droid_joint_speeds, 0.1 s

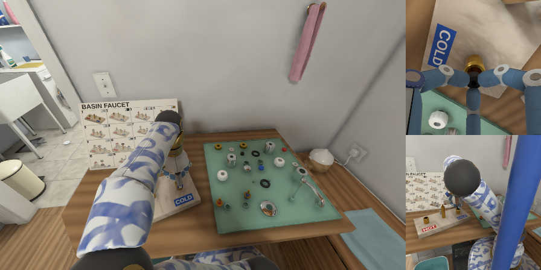R joints 81 -45 77 110 44 85 -23, 380 183 82, 0 0 -100, 99 16 0, 13, tips 0 -14 133, 13 7 132, -13 8 132. Torso joints 374. Base. Camera 25 139 570, 77 -11 -62, -14 -99 0

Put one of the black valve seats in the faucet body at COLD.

[-0.02, -0.02, 0.04, 0.08, 0.04, -0.08, -0.01, 1.00, 0.000, 0.000, 0.000, 0.000, 0.000, 0.000, 0.000, 0.000, 0.000, 0.000, 0.000, 0.000, 0.00]
